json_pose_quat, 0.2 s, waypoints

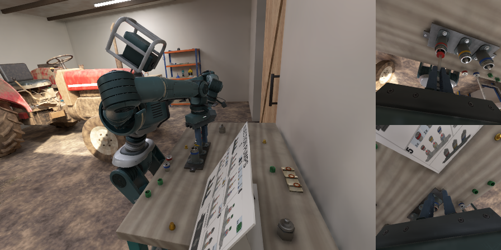R 362 -178 173, 1 1 -100, -57 -82 -2, 21. L 301 86 155, -43 -4 -90, 7 -100 1, 8. Base. Camera 499 -822 495, -26 90 -35, 96 25 -9
{"right": {"position": [0.362, -0.178, 0.173], "rotation": [0.007, -0.954, 0.301, -0.005], "gripper": 0.021}, "left": {"position": [0.301, 0.086, 0.155], "rotation": [0.012, 0.975, 0.035, -0.218], "gripper": 0.008}, "base": [0.000, 0.000, 0.000]}

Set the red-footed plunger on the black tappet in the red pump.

{"left": {"position": [0.302, 0.086, 0.151], "gripper": 0.007}}
